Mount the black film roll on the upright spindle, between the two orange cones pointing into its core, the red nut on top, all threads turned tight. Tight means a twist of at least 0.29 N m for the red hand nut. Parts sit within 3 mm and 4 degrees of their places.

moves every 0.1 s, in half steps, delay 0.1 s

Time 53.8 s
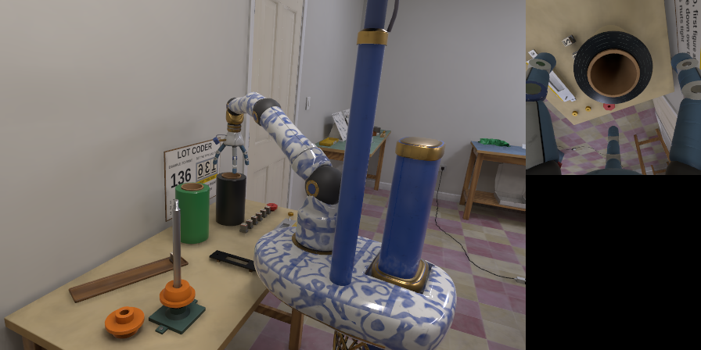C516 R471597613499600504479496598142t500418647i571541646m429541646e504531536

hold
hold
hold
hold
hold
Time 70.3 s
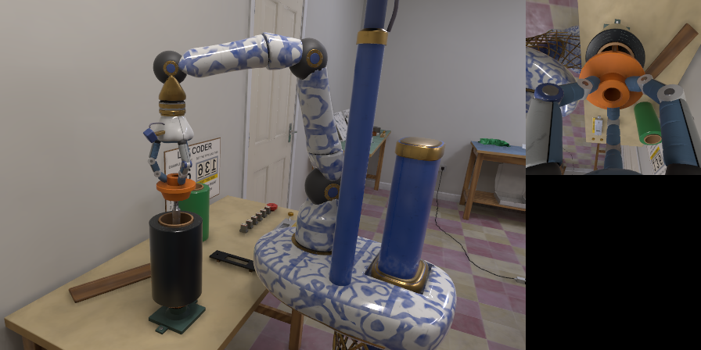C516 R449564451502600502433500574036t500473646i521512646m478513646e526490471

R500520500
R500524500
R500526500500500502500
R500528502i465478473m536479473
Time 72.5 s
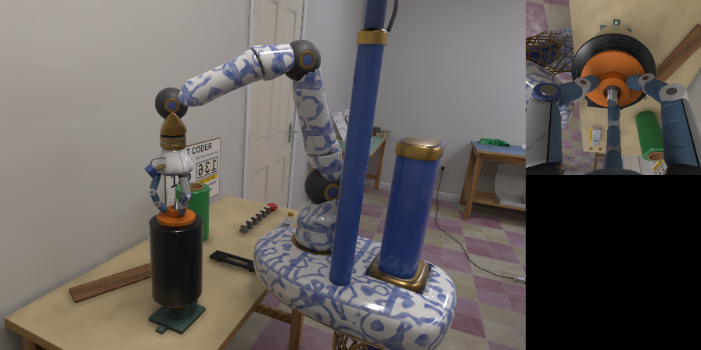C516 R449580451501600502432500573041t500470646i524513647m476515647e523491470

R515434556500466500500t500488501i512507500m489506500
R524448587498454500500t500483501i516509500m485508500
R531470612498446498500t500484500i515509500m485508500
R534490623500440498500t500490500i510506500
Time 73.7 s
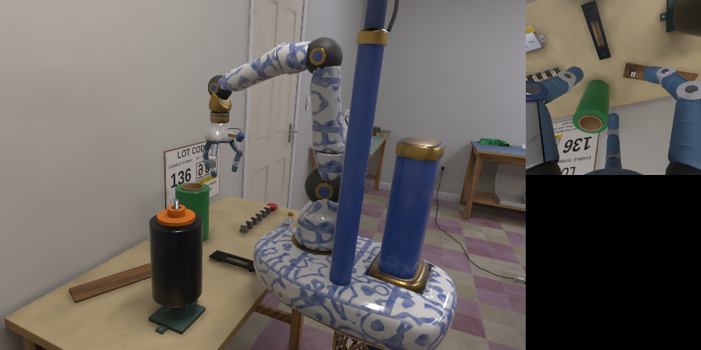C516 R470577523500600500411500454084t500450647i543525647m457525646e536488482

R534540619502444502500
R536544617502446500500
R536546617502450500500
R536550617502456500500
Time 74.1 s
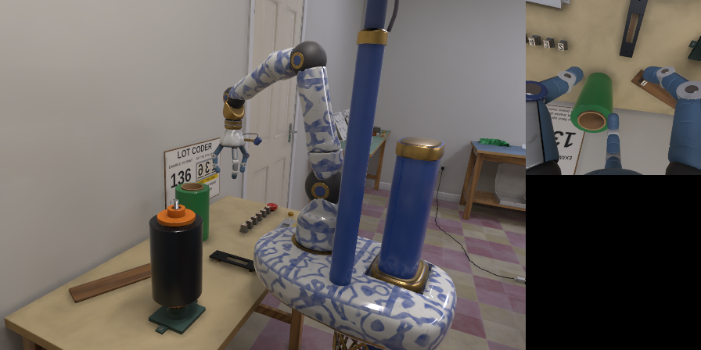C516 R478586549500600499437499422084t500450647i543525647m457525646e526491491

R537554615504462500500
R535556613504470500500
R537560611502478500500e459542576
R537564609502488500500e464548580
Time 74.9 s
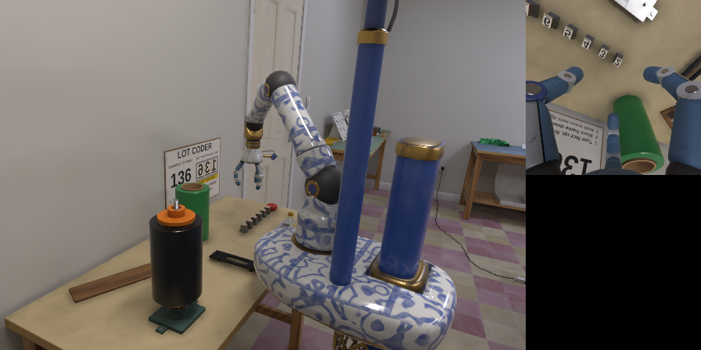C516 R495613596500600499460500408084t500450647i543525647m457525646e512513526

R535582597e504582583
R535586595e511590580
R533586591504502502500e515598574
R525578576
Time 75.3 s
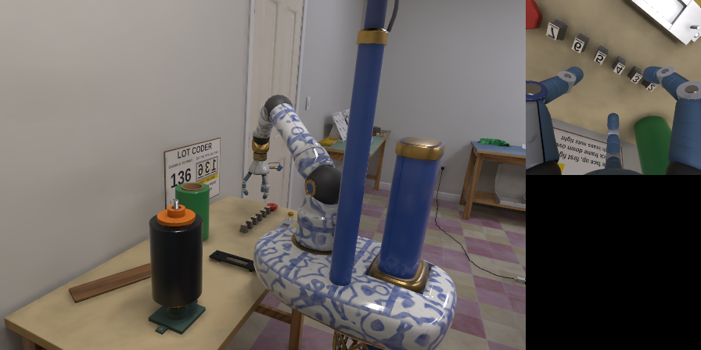C516 R502631617500600499460500409084t500450647i543525647m457525646e514533544

R521566559
R513548540
R507532525
R503516512
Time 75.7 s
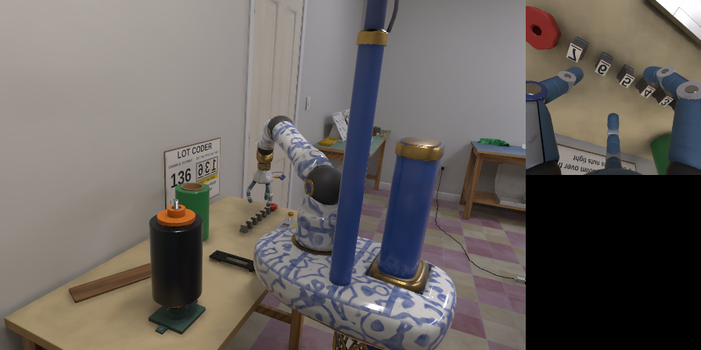C516 R506642626500600500459500409084t500450647i543525647m457525646e517548551

hold
R500502500
R500500500500500500500
R500500500
hold
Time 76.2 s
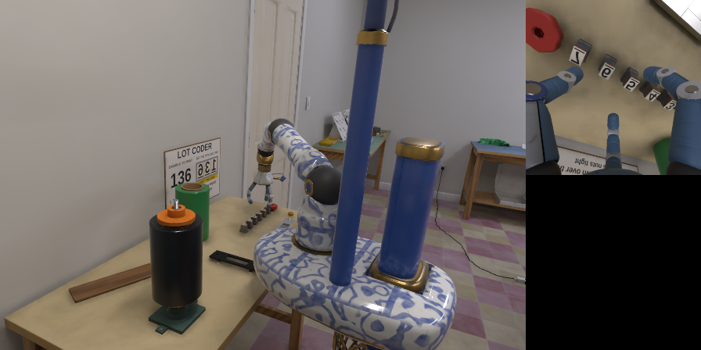C516 R506643627500600500459500409084t500450647i543525647m457525646e518548552

B500499500
B501492500
B503481500
B504468500
B505460500
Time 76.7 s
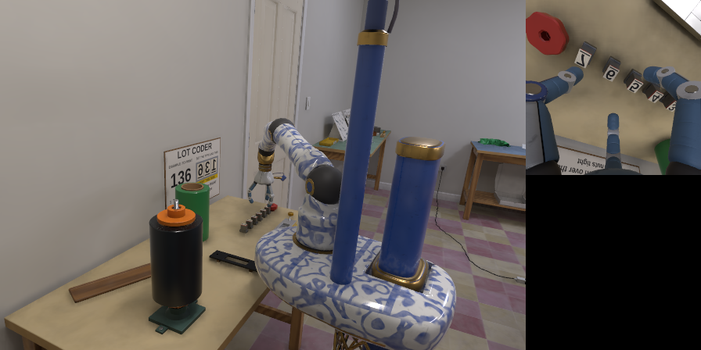C516 R508643632500600501459501409084t500450647i543525647m457525646e521548559

B506456500
B506458500
B505465500
B503475500
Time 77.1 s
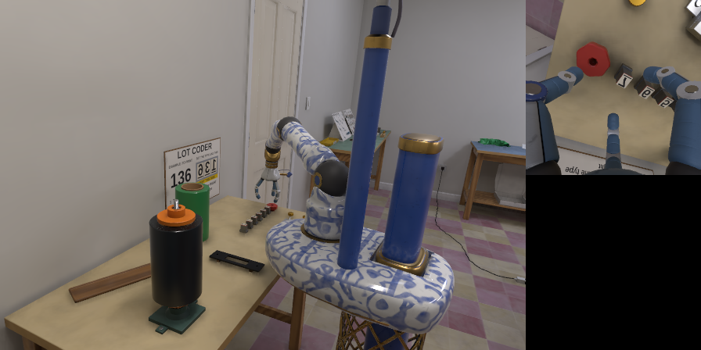C516 R516643649500600500459500409084t500450647i543525647m457525646e528548576

B501488500
hold
hold
hold
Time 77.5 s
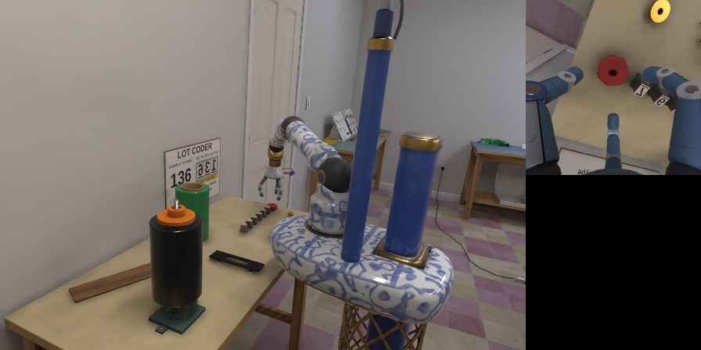C516 R518643653500600500459500409084t500450647i543525647m457525646e530548578

hold
hold
hold
R502518502t500505500i496498500m504498500
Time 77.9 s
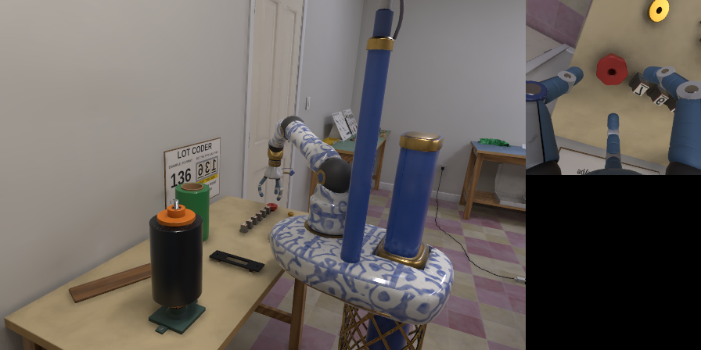C516 R518643653500600501459500409084t500450647i543525647m457525646e530548578

R505538505
R505550505t500505500i496498500m504498500
R504554502t500505500i496498500m504498500
R502544502500500500500t500505500i496498500m504498500
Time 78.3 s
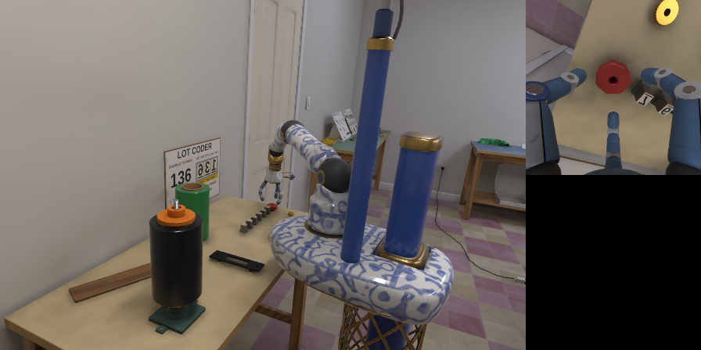C516 R519651654500600500459500409075t500455647i540523647m460523646e530556581

R500530500t500505500i495498500m504498500
R500514500t500505500i495497500m504497500
Rt500505500i495497500m504497500
Rt500505500i495497500m504497500
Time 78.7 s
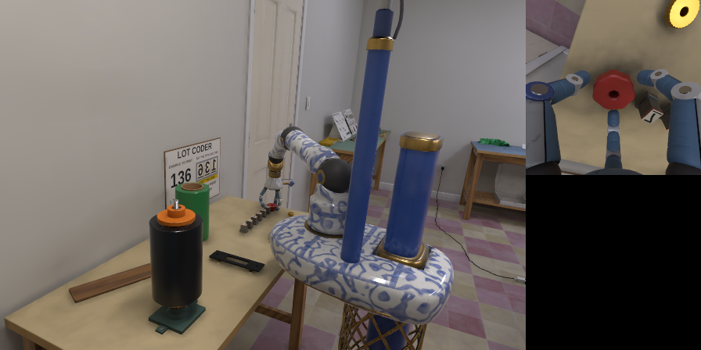C516 R519657654500600500459500409064t500461647i535520647m464520647e531559581

Rt500506500i495497500m504498500
Rt500506500i495497500m504498500
Rt500506500i495497500m504498500
Rt500503500i498499500m504498500
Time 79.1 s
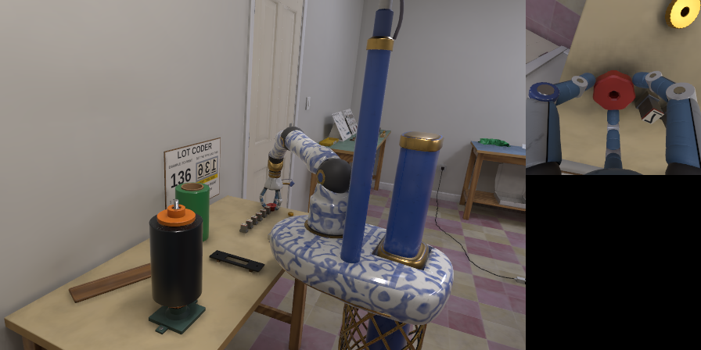C516 R519657654500600500459500409053t500467647i530517647m469518647e531559581

Rt500508498i491494497m509495498
R500494498t500520492i476485489m524486490
R500476498t500530485i463478477m536479479
R498454496t500532484i461478475m538478476
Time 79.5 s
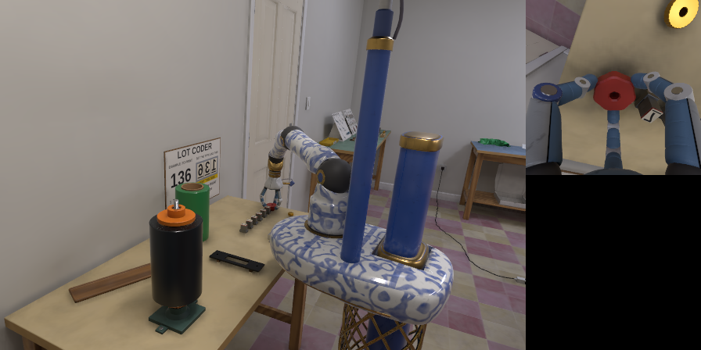C516 R519655654500600500459500409048t500470646i528516646m470517646e531557581

R493424489t500531484
R487402474
R475394455
R465396435m538477476e473398440
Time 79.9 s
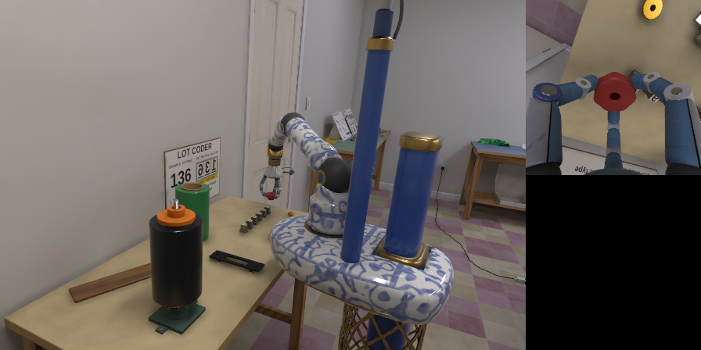C516 R516635648499600501459500409048t500471646i528517646m471518646e529539574

R459408421498494500500
R452420410498490500500
R449430401498484498500
R448438395498478498500
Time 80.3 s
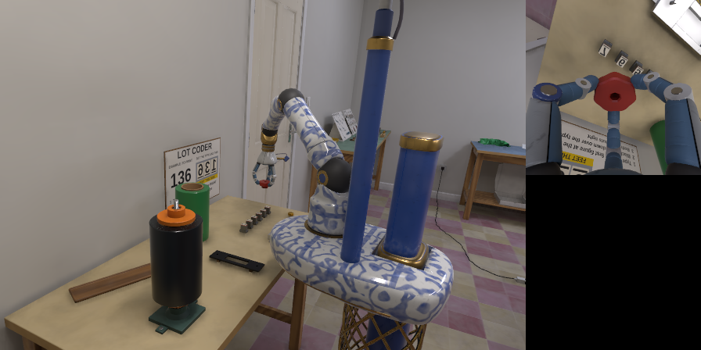C516 R506617629500600501466501406048t500471646i528517646m471518646e524518558

R446446393498476500500
R445452391498472500500
R445458387498468500500e501450424
R447462387498468498500
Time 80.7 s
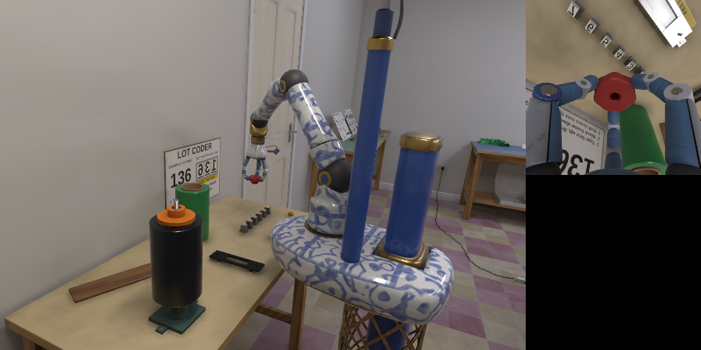C516 R494607605499600501486501401048t500471646i528517646m471518646e525504540

R447466385498466498500
R447468385498464500500
R448468383498462500500
R450470383498460500500
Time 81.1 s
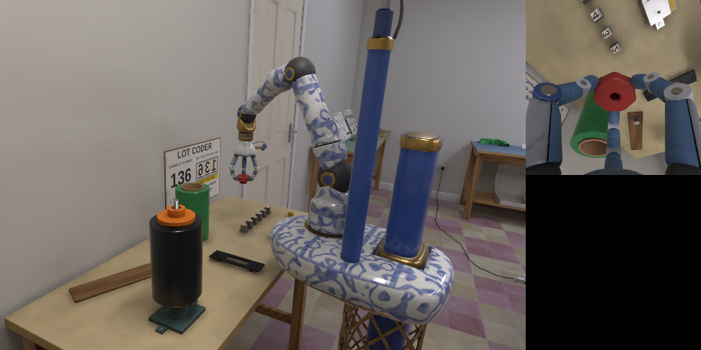C516 R482599580500600501514501401048t500471646i528517646m471518646e529496525

R452472383498460500500
R454472384498458500500
R454472382498456500500
R456472380498456500500
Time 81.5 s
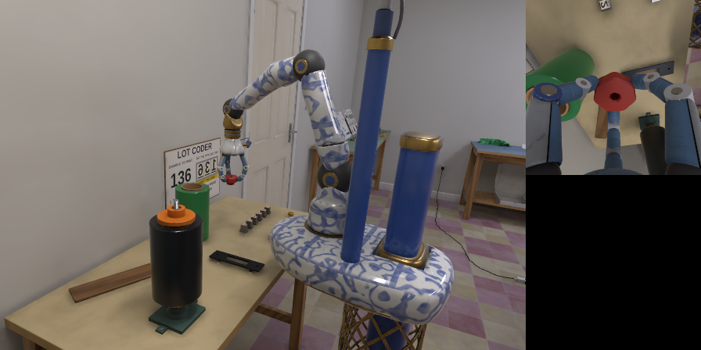C516 R471593554500600501544501410048t500471646i528517646m471518646e534492516

R460472380498456500500
R462470381498456500500
R464470381498454500500
R466468381498454500500
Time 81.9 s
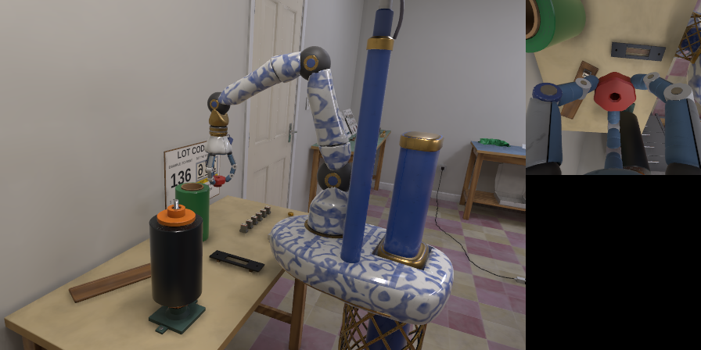C516 R463587527500600501572500431048t500471646i528517646m471518646e536491509

R470466380498454500500t500529486
R472466378498454500500
R476466378498454500500
R480466379498456500500
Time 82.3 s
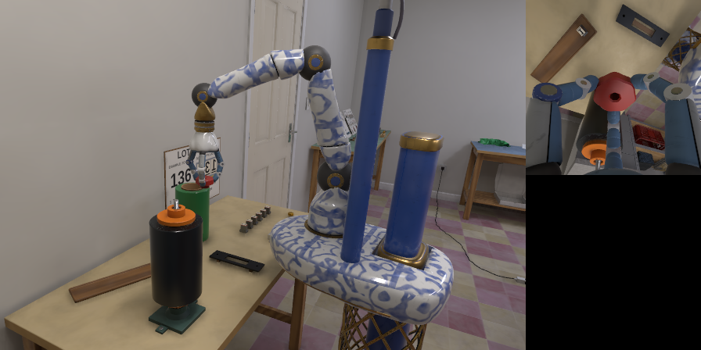C516 R456579500500600501592500461048t500471646i528517646m470517646e534491505

R482466379498456500500e481506472
R484466377498456500500e475510471
R487466376498458502500
R490470382498462502500
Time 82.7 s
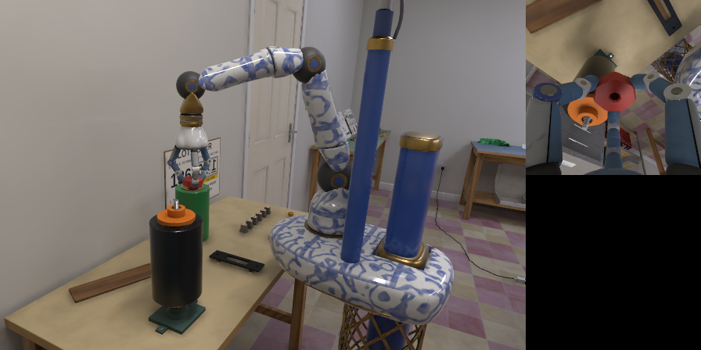C516 R453572472500600500600500493048t500471646i528517646m470517646e529493498

R493478394498466500500
R493488410498472500500
R491498437498482500500
R495504461498490500500
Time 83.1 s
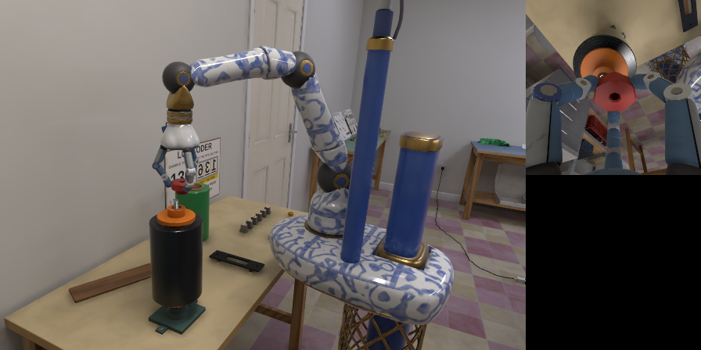C516 R451569452501600500599499514048t500471646i528517646m470517646e521497493

R496504481
R498500496500500502500
hold
Ri462479476m539477475
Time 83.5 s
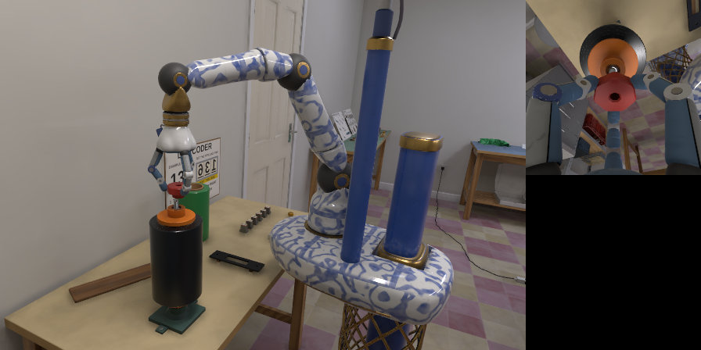C516 R450569450500600500599500516048t500471646i528517646m470517646e520498492

R498500502
R491502507
R487504510498500500500
R491504509
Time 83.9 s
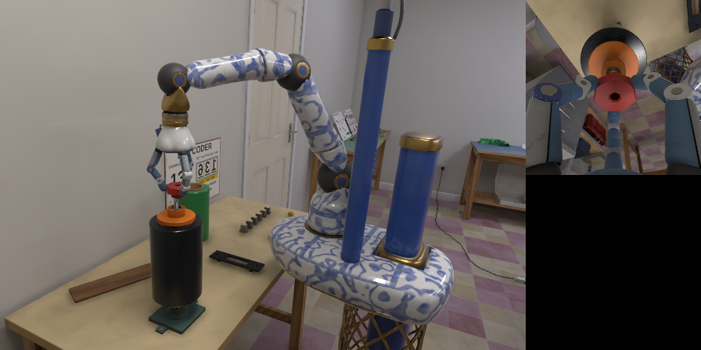C516 R449570451500600499599500516048t500471646i527517646m470517646e519498492

R498506504500500500500
R502510500
R500512500
R500514500
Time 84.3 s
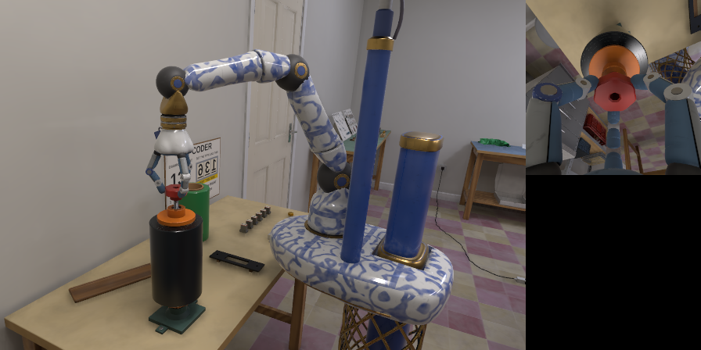C516 R448572451500600499599500516048t500471646i527517646m470518646e519499492

R500514500
R498516502
R500512502
R500510502
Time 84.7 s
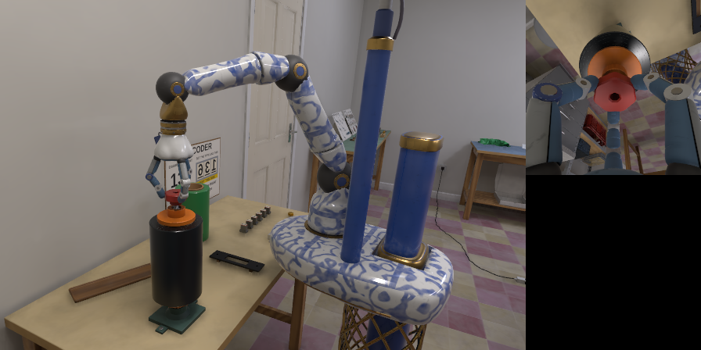C516 R449575451500600499599500516048t500471646i527517646m470517646e518499492

R500506502500504500500
R500504502500520500500
R500504502502540500500
R500504502502564500500
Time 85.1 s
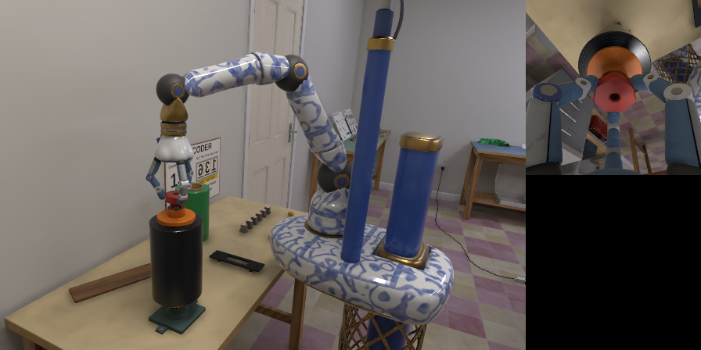C516 R449575451500600499600500501048t500471646i527517646m470517646e518499492

R498504502500584500500
R498504502500594500500
R498504502502598500500
R498504500502600500500e508498481
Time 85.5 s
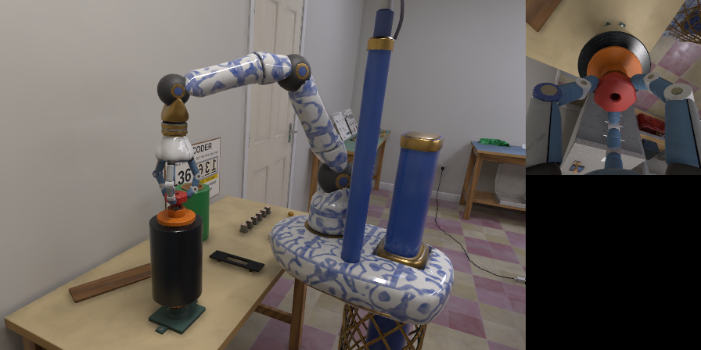C516 R449576451500600499578500438048t500471646i528517646m471518646e520498490

R496504500500600500500
R496504500500600500500
R496504500500600498500i460481476m537477476
R494504499500602498500
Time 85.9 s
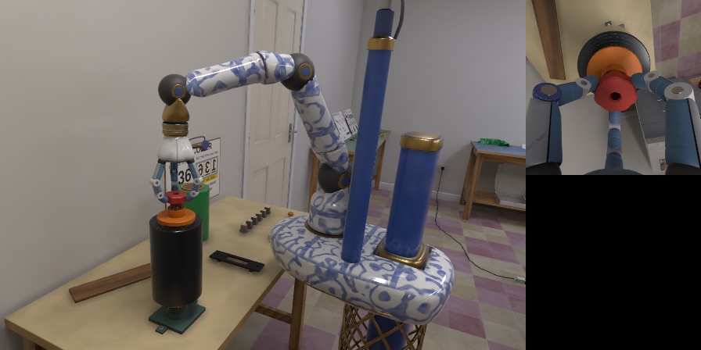C516 R449576451500600500514500401048t500471646i529516646m472518646e521498487

R494504499502600500500
R494504499502600500500
R492504499500600500500
R492504499500600500500i458483476m535476477
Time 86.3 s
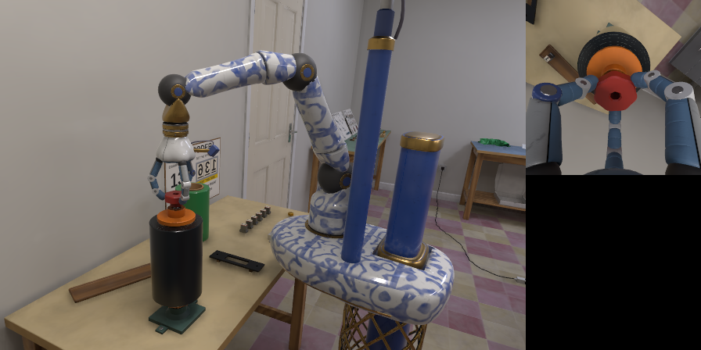C516 R450576451500600500442500418048t500470646i530515646m473518645e522498485

R492504501500600500500e504504480
R492504501500602500500
R490504503502600500500
R490504503500594500500
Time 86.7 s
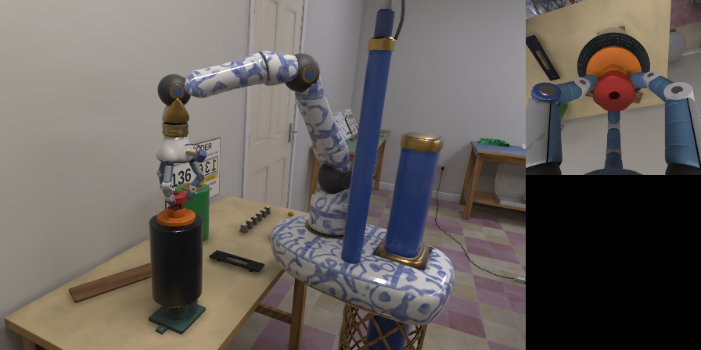C516 R450576451500600501402500480048t500469646i529515646m472517645e523499481

R492504503500582500500
R491504505500548500500
R491504505502516500500
hold
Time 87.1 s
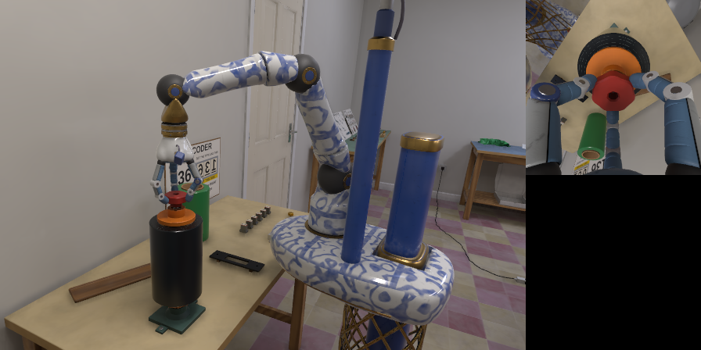C516 R449576451501600501402501518048t500469646i528514646m471515645e524499480

R493504505500502502500
Rt500532485i460485477
hold
Rt500523491i471487486m527484487
R491502507t500507498i491496497m509495497
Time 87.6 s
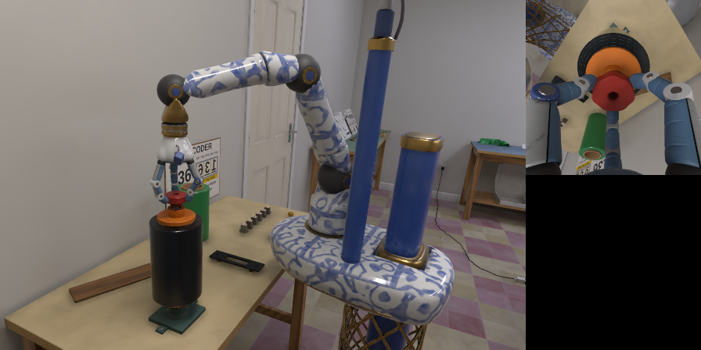C516 R449576451500600500402500519048t500469646i528515646m471515645e524499480

R491500507t500499500i501500500m500500501
R491498507i501501500m499501500
R489498507t500500499i501502500m499502500
R485500506t500501499i501502500m498502500
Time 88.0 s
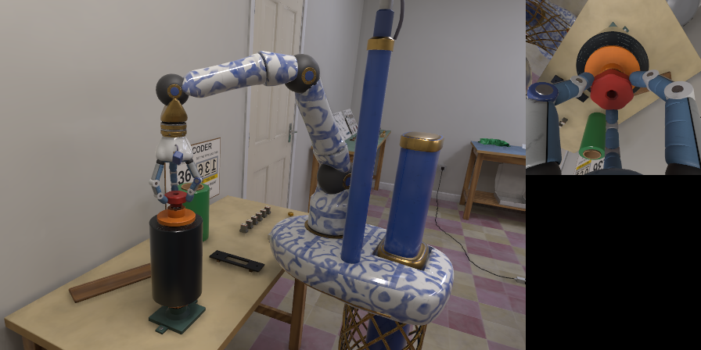C516 R448575451500600500402500519053t500463647i530514646m470515646e523499480

R482500502500498500500t500498499i505504500m494504500
R476500485500488500500t500497499i507506500m493505501
R467500470500480502500
R454500462500476502500t500504499
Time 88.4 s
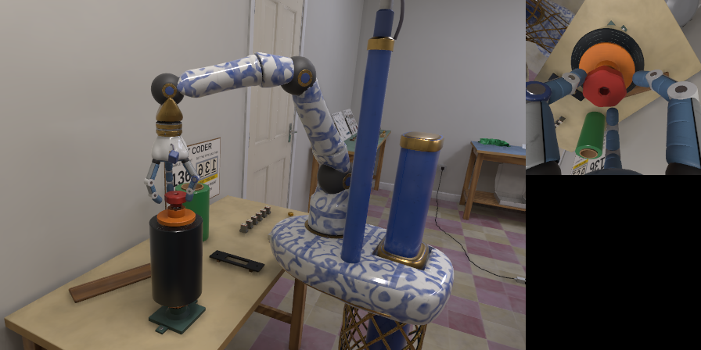C516 R445575449501600500401500513070t500451647i535519646m465519646e519502478

R443500471500476502500t500509499
R438500497500476502500t500513499
R442500527500474500500t500515499m500501500
R465500554500474500500t500510499
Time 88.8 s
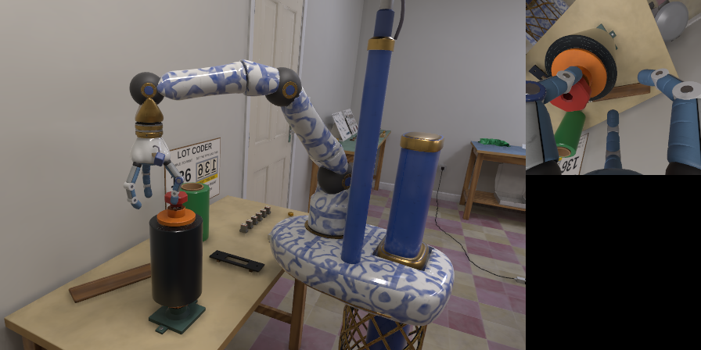C516 R434575443500600500400500496069t500457646i537521646m463521646e508510475

R495500560498472502500
R527500544500474502500
R547500526500476500500t500496501
R556498501500476500500t500494501
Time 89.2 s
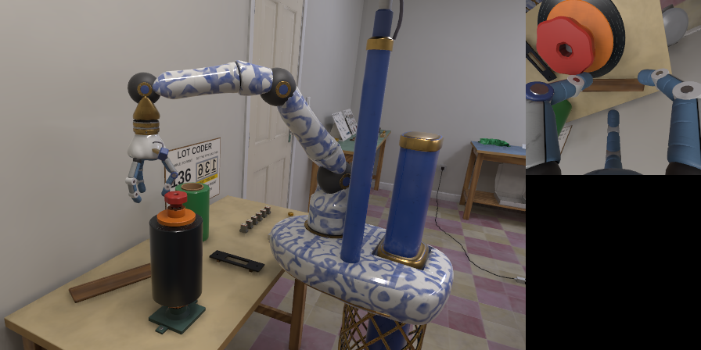C516 R434576455500600500403500477064t500466645i537521646m463521646e513504481

R559498475500476500500t500489502
R548500449500476500500t500490501
R530502431500478500500t500496501
R504502430500478498500t500502500
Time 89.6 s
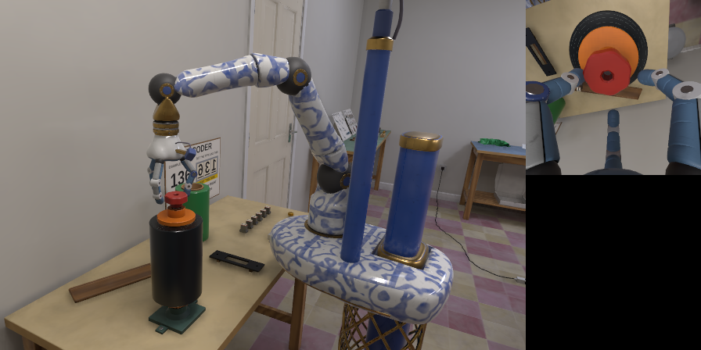C516 R445576449499600500409499458074t500450647i537521646m463521646e520501481

R479500439500478498500t500506500
R457500455498476500500t500510500
R442500479498476502500t500514499
R436500516500476502500t500516499
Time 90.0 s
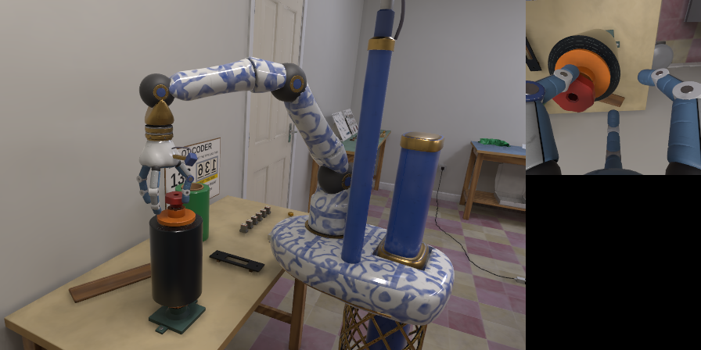C516 R442576436501600500417500444075t500449647i537521646m463521646e511508475

R448502550500474502500t500509499
R485500557500472502500
R518500551500474502500t500498500e527470525
R542500535500476500500t500495501e544460523
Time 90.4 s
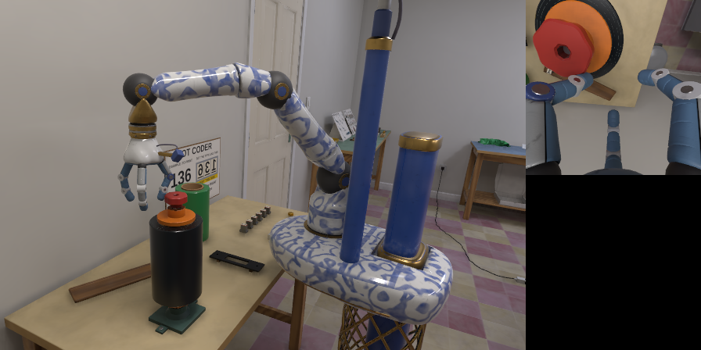C516 R434576446499600500429500429064t500465646i537521646m463521646e510507480

R558500517500476500500t500491501
R565500492500476500500t500491501
R565500465500478498500t500494501
R545500447500478498500
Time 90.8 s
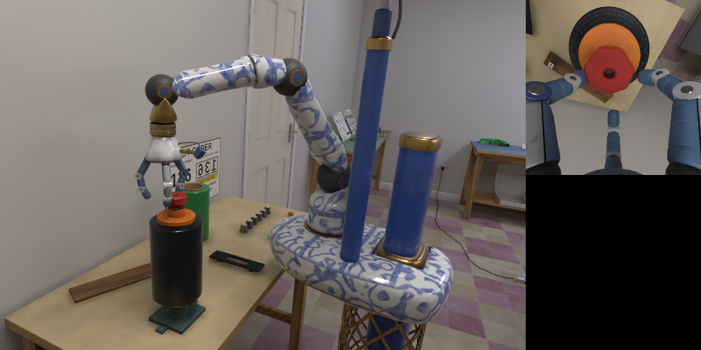C516 R446576449499600500444500417072t500453647i537521646m463521646e520500483

R521500440500478500500t500503500
R497500437500478500500t500507500
R473500442498476500500t500511499
R446500467498476500500t500516499
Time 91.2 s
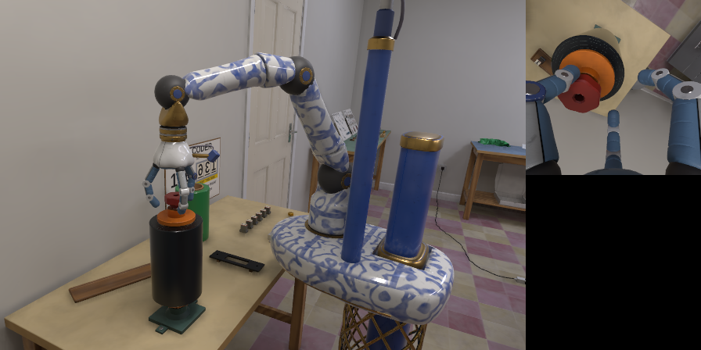C516 R451576436500600500459501409078t500444647i537521646m463521646e518503478

R427502503500474502500t500515498
R443502536500472502500t500504499
R478500550500472502500t500498501
R508500553500474500500t500495501
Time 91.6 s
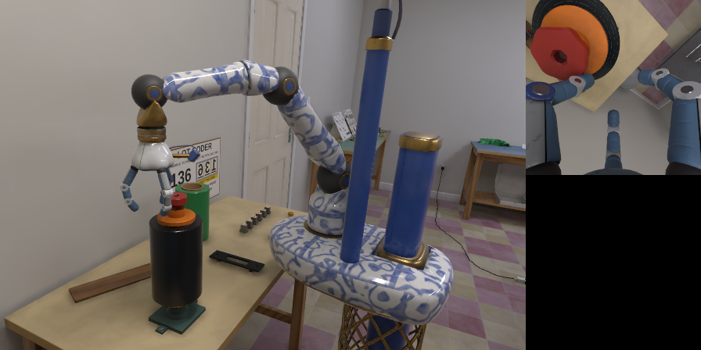C516 R440576438500600500477500403063t500466645i537521646m463521646e511507479

R530502554500476500500t500491502
R550502538500478500500t500487503
R558500517500480498500t500489502
R534498502t500495501
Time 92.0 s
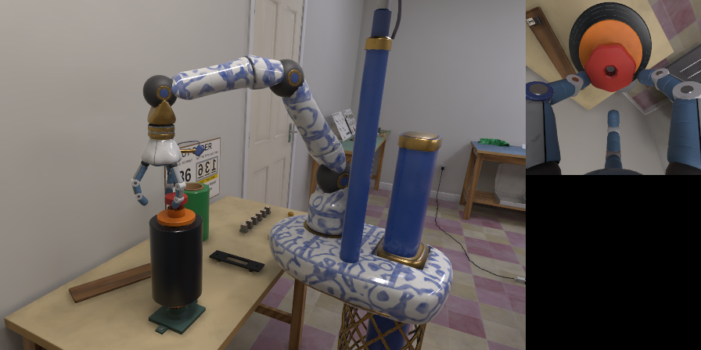C516 R446577448499600500496500400070t500456647i537521646m463521646e519500486

R508500499500498500500t500499500
Rt500501500
Rt500503500
hold
